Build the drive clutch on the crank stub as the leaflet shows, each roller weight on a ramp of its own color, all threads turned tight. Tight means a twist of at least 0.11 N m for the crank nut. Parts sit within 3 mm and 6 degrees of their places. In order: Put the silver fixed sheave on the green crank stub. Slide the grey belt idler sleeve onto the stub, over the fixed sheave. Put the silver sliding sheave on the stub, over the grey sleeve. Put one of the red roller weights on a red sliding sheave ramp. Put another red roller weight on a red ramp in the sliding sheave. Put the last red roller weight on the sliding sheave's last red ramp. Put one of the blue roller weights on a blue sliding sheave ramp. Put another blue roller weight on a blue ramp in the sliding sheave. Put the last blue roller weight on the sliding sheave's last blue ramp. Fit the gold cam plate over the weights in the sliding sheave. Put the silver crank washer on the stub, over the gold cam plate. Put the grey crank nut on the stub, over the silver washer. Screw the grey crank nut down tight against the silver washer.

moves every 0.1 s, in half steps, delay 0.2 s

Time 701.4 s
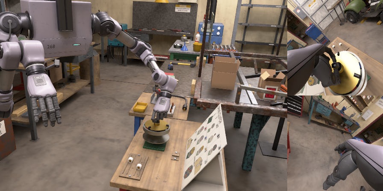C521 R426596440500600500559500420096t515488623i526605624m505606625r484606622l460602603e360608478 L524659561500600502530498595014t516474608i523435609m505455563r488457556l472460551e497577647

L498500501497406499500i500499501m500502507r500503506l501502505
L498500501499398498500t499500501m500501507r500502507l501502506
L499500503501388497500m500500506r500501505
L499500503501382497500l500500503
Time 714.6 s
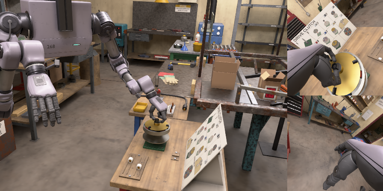C521 R426596440500600500559500420096t515488623i526605624m505606625r484606622l460602603e360608478 L524659562499600500412499547014t516474608i523434609m505456574r489460565l473462559e457604641

L497500499502384499500t500498500i500501500
L497500499502398499500t500495500i500505500
L497498499503418501500
L497498499503450501500i500505500
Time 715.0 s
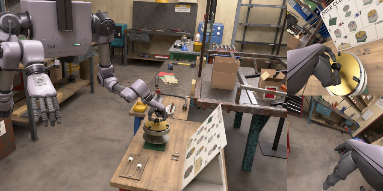C521 R426596440500600500559500420096t515488623i526605624m505606625r484606622l460602603e361608478 L523659562500600499405500467014t516474608i523434609m505456574r489460566l473462559e444618615

Lt500501499i500500499r500500499
Lt501498498i500502498m500500498r500500498l500500498
Lt501496498i500503498m500500497r500500497
L500500500500504500500t501494498i500505498m500500497r500500497l500500497
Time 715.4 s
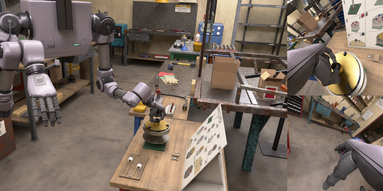C521 R426596440500600500559500420096t515488623i526605624m505606625r484606622l460602603e361608478 L523659562500600500425500434008t515471608i522439609m505456574r489460566l473462559e446621603

L501500502500530500500t501491497i499507497m500500497r500500497
L504500502500560500500i499508496m500500497r500500497l500500498
L504500502500588500500t501489496i499510496m500500497r500500497l500500498
L506500501500606500500t502487495i499511495m500500497r500500497l500500498
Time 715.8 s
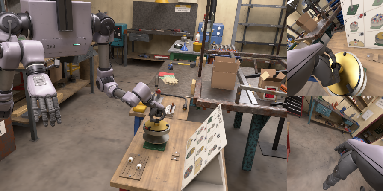C521 R426596440500600500559500420096t515488623i526605624m505606625r484606622l460602603e360608478 L523659562500600500420500440006t515469607i522440608m505456570r489460562l473462556e445620605

L506500501500616500500t502485494i499512494m500500497r500499497l500499498
L504500500500616500500m500500497l500499498
L504500500498618501500m500500497r500499498l500499498
L504500500498616501500t502486494i499511494m500499498r500499498l500499498
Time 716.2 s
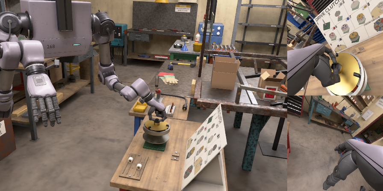C521 R426596440500600500559500420096t515488623i526605624m505606625r484606622l460602603e360608478 L523659562500600501400500504006t516470608i522441608m505456566r489460558l473462554e447614626

L503500498498614501500t501487495i499510495m500499498r500499499
L503500498498614501500t501488495i499509495r500498499l500499499
L505500497498606501500t501489496i499508496l500499499
L505500497500596500500i499507496
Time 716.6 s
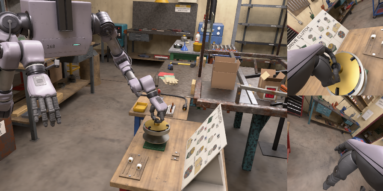C521 R426596441500600500559500420096t515488623i526605624m505606625r484606622l460602603e360608478 L523659561500600500436500577007t516470608i522441608m505455563r488458556l472461551e469594649

L505500497500594500500t501490496
L505500497501592502500
L502500496501594502500
L501498494501604502500t500488496i499509496
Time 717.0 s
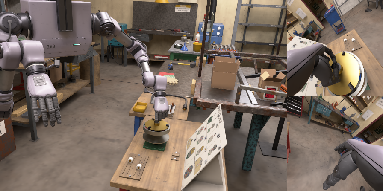C521 R426596441500600500559500420096t515488623i526605624m505606625r484606622l460602603e361608478 L523659561501600500501500600007t516470608i522441608m505455562r488457556l472460551e492577651

L500498496499608503500t500491497i499508497
L500498496499600503500t500497499i500503499
L500498496499580503500t500501500i500500499
L501498494500522500500t500501500
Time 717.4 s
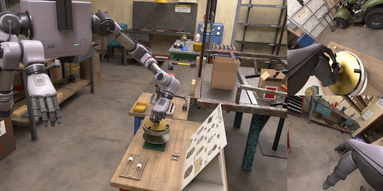C521 R426596441500600500559500420096t515488623i526605624m505606625r484606622l460602603e361608478 L523659561501600500565499576006t516469608i522440609m505455562r488457556l472460551e497586639

L502500496500460500500t500501500i500499500
L502500503503414501500t500501499i500498500
L503500505501396502500t500503500i500496500
L504500502500396500500t500504500i500496500
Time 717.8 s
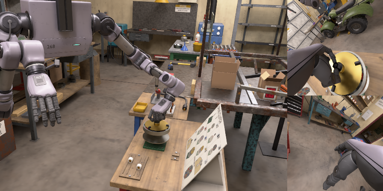C521 R426596440500600500559500420096t515488623i526605624m505606625r484606622l460602603e361608478 L523659560501600500578500562009t516471608i522440608m505455562r488457556l472460551e496591634

L501500502499402498500t500502500
L500500500497406499500t501500500m500500501r500501501l500500501
L497500499497408499500t500499500m500501505r500502505l500501504
L498500501497406499500i500499501m500501506r500503506
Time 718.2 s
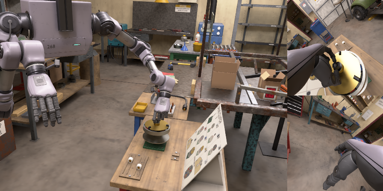C521 R426596440500600500559500420096t515488623i526605624m505606625r484606622l460602603e360608478 L524659561500600502518498598015t516475608i523435608m505455562r488457556l472460551e495577648

L498500501499398498500m500500506r500502507l500501505
L500500504499388498500t499500501m500500506r500501505l500501504
L499500503501382497500l500501504
L499500503501384497500l500501502
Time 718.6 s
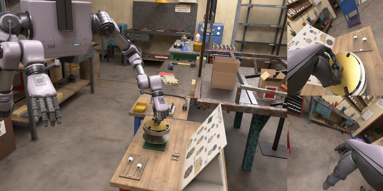C521 R426596441500600500559500420096t515488623i526605624m505606625r484606622l460602603e360608478 L524659561499600501454499589014t516474608i523434609m505456568r489460562l473461555e478587652

L498500501501382497500m500500501r500500501
L497500502502382499500m500500501l500500501
L496502500503382501500m500500501r500500501l500500501
L497500502503384501500t500498499i500501500m500500501
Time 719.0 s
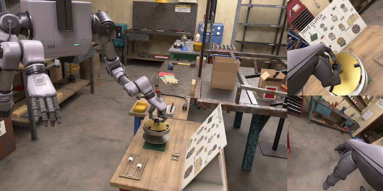C521 R426596440500600500559500420096t515488623i526605624m505606625r484606622l460602603e361608478 L524659562500600499404500528014t515474609i523434609m505456573r489460565l473462559e452609635

L497500499502396499500t500495499i499505500
L497500499502416499500t500495500
L497500499503450501500t500499500i499504500
L498498501503484501500t501497498i500502498m500500499r500500499l500500499
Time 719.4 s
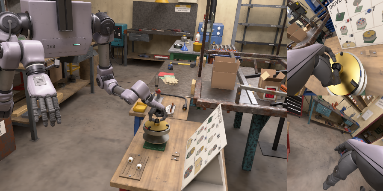C521 R426596440500600500559500420096t515488623i526605624m505606625r484606622l460602603e361608478 L523659562500600499412499452011t515472608i522436609m505456574r489460566l473462559e445619610

L500500500503524501500t502490496i499508495m500500497r500500497l500500497
L501500502501558502500t502486494i499511493
L504500502500586500500m500500497r500500497l500500498
L506500501500604500500t502486493i499512493m500500497r500500497l500500498
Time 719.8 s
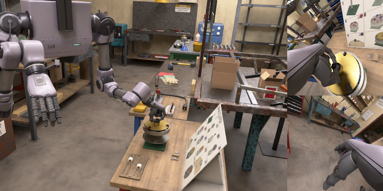C521 R426596440500600500559500420096t515488623i526605624m505606625r484606622l460602603e361608478 L523659562500600500420500440007t515469607i522440608m505456573r489460565l473462558e445620605

L504500500500612500500t503484492i499513492m500500497l500500498
L504498500500612500500m500500497r500500497l500500498
L504498500497612499500i499512493m500500497l500499498
L505498497498612501500t502485493m500500497r500499497l500499498
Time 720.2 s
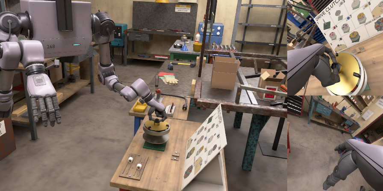C521 R426596440500600500559500420096t515488623i526605624m505606625r484606622l460602603e360608478 L523659562500600501400500503006t515469607i522441608m505456569r489460561l473462555e446614625

L505498497498610501500t502486494i499511494m500500497l500499498
L505498497498612501500r500499498l500499498
L505498497498604501500t502487494i499510494m500499498r500499499
L504498495500598500500t502488495i500509495r500499499l500499499
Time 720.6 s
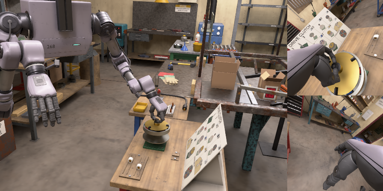C521 R426596441500600500559500420096t515488623i526605624m505606625r484606622l460602603e360608478 L523659561500600501432500573006t515469607i522441608m505456565r488459557l473461553e467596649

L504500495500590500500t501494498i500505498
L504500495501580502500t499500500i500500501m500501501r500501501l500501501
L505498497501542502500t499501500i500499500r500501501l500501501
L503498498498482501500
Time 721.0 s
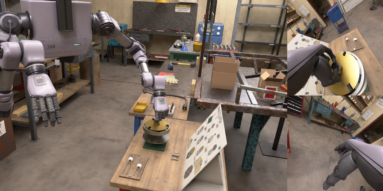C521 R426596441500600500559500420096t515488623i526605624m505606625r484606622l460602603e361608478 L523659561501600500494500600007t516469607i522441608m505455563r488458556l472460551e490578651

L499500503499436503500t500500499i500498500
L497500502498416501500t500501500i500498500
L500500500500404500500t500503500i500497500
L498500501500396500500t501504500
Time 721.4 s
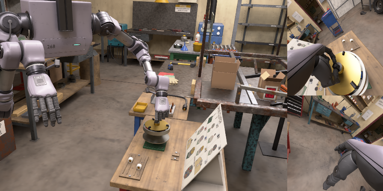C521 R426596441500600500559500420096t515488623i526605624m505606625r484606622l460602603e361608478 L524659561500600500493500600009t515471608i522439608m505456564r488459557l473461552e491578651

L501500502499392498500t501500501i500501502m500500510r500501509l500502507
L499500503501402497500t501500501i500503502
L499500503502424499500t500500501i500504501
L500500500502458499500t500501500i499505500
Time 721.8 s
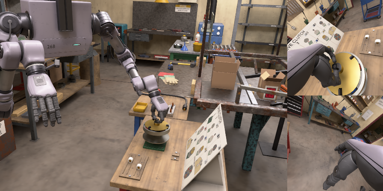C521 R426596440500600500559500420096t515488623i526605624m505606625r484606622l460602603e361608478 L524659561499600500431500572013t515475608i522437609m505457566r489460559l473462554e468595649

Li500505500m500500501
L501500502502496499500i500505500
Lt501494498i500505497r500500499
Lt501487496i499509493m500500497r500500497l500499498
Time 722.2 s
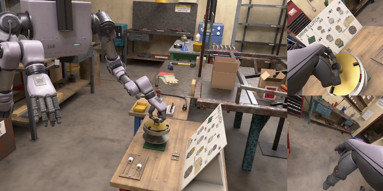C521 R426596440500600500559500420096t515488623i526605624m505606625r484606622l460602603e361608478 L524659561500600500410500545010t515474609i522442610m505456574r489460566l473463559e456605640

L498502501500508500500t502482493i499514489l500500497
L500500500500532500500t502485494i499514490m500500497r500500497
L503500501500556500500t501491497i499510494m500500497r500500497l500500498
L503500501500568500500m500500497l500500498
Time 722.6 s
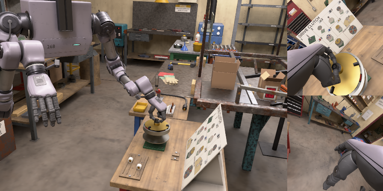C521 R426596440500600500559500420096t515488623i526605624m505606625r484606622l460602603e360608478 L524659561500600500411500546007t515472608i522443610m505456572r489460564l473462557e456605640

L502500499500560500500t501489496i499511493m500500497r500500497l500500498
L503500501500538500500t501487495i499513492m500500497l500499498
Lt502485494i499515490m500500497r500499497l500499498
Lt502483492i499517488m500500497l500499498
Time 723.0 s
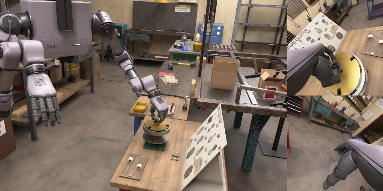C521 R426596440500600500559500420096t515488623i526605624m505606625r484606622l460602603e360608478 L524659561500600500436500577007t516471608i522443610m505456568r489460560l473463555e469594650

Lt502481491i498519487m500500497r500499498l500499498
L501500502500504500500t502480491m500499498r500499498
L503500501500514500500m500499498r500499499l500499499
L504500502501522502500r500499499l500499499
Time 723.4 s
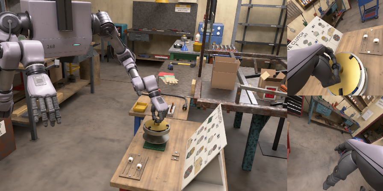C521 R426596440500600500559500420096t515488623i526605624m505606625r484606622l460602603e360608478 L524659561500600500441500581007t516471608i522443610m505456564r488459557l473461552e471592651

L504500502501526502500
L504500502500528500500
L503500501500528500500
L503500501500528500500
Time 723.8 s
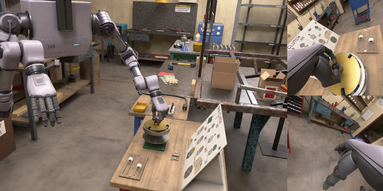C521 R426596440500600500559500420096t515488623i526605624m505606625r484606622l460602603e360608478 L524659561500600500452500588007t516471608i522443610m505455563r488458556l472460551e476588652

L503500501500528500500
L503500501500528500500
L503500501503528501500
L503500501503528501500
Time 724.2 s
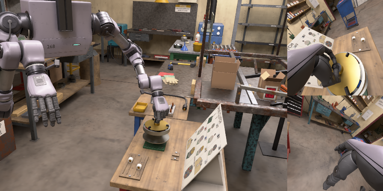C521 R426596440500600500559500420096t515488623i526605624m505606625r484606622l460602603e360608478 L524659561500600499470501595007t517471608i522443610m505455563r488457556l472460551e483583653

L503500501500528500500
L503500501500528500500
L503500501500528500500
L503500501500528500500
